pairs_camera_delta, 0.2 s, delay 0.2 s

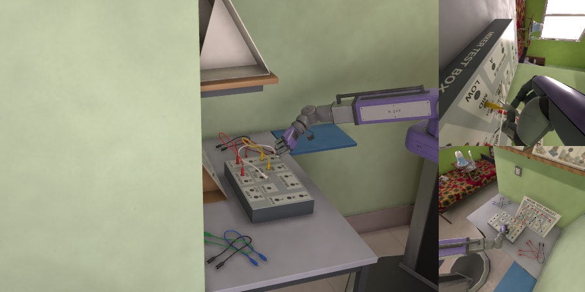R 228 33 2060, -80 52 32, -6 46 -89, 0, tips 19 38 104, 19 57 104, 7 33 70, -8 29 64, -18 31 57. Base. Camera 1928, 0 -88 -47

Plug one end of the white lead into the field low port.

position x=+1 y=+27 z=+17 rotation rx=+0.6 ry=+0.1 rz=+0.0 thumb thumb_x=+2 thumb_y=+19 thumb_z=-13 index index_x=+4 index_y=-15 index_z=-11 middle middle_x=+0 middle_y=+0 middle_z=+0 ring ring_x=+0 ring_y=+0 ring_z=-1 little little_x=+1 little_y=+0 little_z=+1
